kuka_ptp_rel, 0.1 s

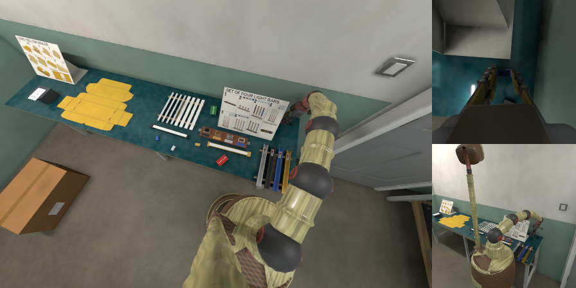R joints -2 71 15 37 19 64 -118, 816 109 782, -11 28 -95, 94 35 0, 34. Torso joints 256. Base. Head 31 66. Camera 34 223 1723, 34 21 -92, 52 -85 0

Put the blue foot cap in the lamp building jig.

PTP_REL {A1 0.02, A2 -1.77, A3 0.77, A4 1.46, A5 -0.53, A6 -0.72, A7 1.15}
GRIP(24.9)
